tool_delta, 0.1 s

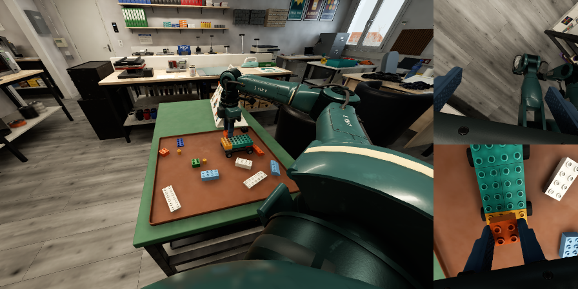R 48 330 520, 0 100 -1, 34 -1 -94, 30. L -407 274 -142, 0 100 1, 71 0 70, 110. Base. Head -44 37. Camera 1297, 0 60 80, 100 0 0

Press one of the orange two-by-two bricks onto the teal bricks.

R548492495500500509470 L500500500
